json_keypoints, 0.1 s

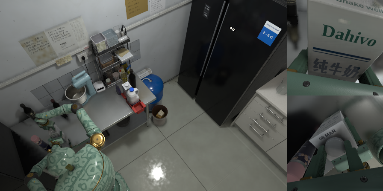R 569 -189 219, 3 1 -100, -89 -45 -3, 35. L 572 -192 101, 68 -67 -30, -70 -71 0, 70. Base. Camera -503 32 1771, 28 -47 -84, -89 -46 -3
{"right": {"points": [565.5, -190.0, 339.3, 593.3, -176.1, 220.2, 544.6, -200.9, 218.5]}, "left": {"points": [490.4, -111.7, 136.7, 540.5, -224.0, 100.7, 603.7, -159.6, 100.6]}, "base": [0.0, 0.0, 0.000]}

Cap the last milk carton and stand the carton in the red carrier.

{"right": {"points": [565.7, -192.0, 337.5, 582.2, -189.9, 218.3, 562.3, -189.0, 217.2]}, "left": {"points": [491.0, -112.2, 136.6, 542.9, -222.9, 100.7, 602.8, -161.3, 100.0]}, "base": [0.0, -0.2, -0.001]}
